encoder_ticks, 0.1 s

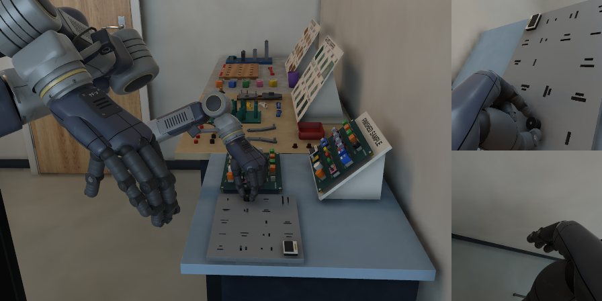R joints -46 100 52 127 -88 -97 -62, 370 -291 1099, 0 0 -100, 94 -34 0, 96, tips 15 -12 123, 21 106 124, 4 106 125, -13 107 122, -28 104 102. L joints 63 28 -55 99 51 -84 -40, 474 239 827, 4 -3 -100, -73 68 -5, 8, tips 15 -31 125, 16 -64 125, 7 -43 75, -10 -40 66, -22 -39 60. Torso joints 541. Base. Camera 546 -759 1355, -11 92 -38, 99 11 -3
1526,3187,2642,3487,1049,946,1348,96,15,-12,123,21,106,124,4,106,125,-13,107,122,-28,104,102,2768,2370,1424,3173,2634,1097,1596,8,15,-31,125,16,-64,125,7,-43,75,-10,-40,66,-22,-39,60,541,0,0,2048

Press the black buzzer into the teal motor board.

1526,3187,2642,3488,1049,946,1347,96,15,-12,123,21,106,124,4,106,125,-13,107,122,-28,104,102,2768,2370,1424,3173,2634,1097,1596,6,14,-30,125,16,-60,125,6,-43,75,-10,-40,66,-21,-39,60,541,0,0,2048
